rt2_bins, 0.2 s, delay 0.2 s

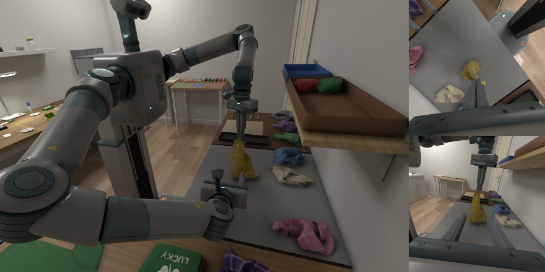R 510 -227 938, 0 97 -26, 100 0 0, 61. L 511 15 974, 0 0 -100, -85 52 0, 2. Camera 591 -769 1377, -27 85 -46, 96 28 -5

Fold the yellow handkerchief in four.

0 128 128 128 128 128 128 133 129 127 152 128 128 153 252
